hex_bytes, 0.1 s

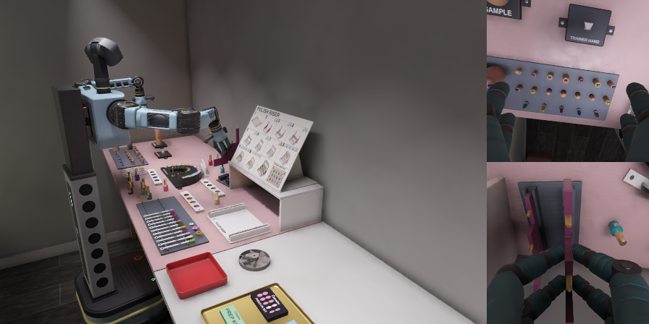R -102 540 1681, 28 94 21, -61 0 79, 0, tips 19 -7 129, 19 9 131, -19 9 130, -19 -7 131. L -635 442 2097, 0 100 0, 58 0 -82, 112, tips 19 66 131, 19 -66 131, -19 -66 131, -19 66 131. Base. Camera 1458, 0 33 94, 100 1 0

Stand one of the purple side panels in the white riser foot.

89D7846D180680B818FFF8008008008008008008008008008008008007FB8017FE800800800000800800800800800800800800800800800800800800800
